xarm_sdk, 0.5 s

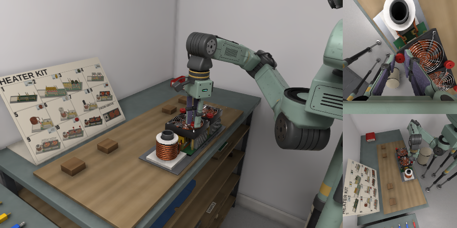R 531 60 145, 0 0 -100, 85 -53 0, 22. Base. Camera 183 724 514, 50 -75 -42, -82 -57 4
arm.set_servo_cartesian([531.1, 59.6, 145.2, -179.9, -0.1, 58.0])
arm.set_gripper_position(155)
base.move(0.0, 0.0, 0.0)

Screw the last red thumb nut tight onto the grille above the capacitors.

arm.set_servo_cartesian([531.0, 59.8, 131.3, -179.9, -0.1, 58.0])
arm.set_gripper_position(94)
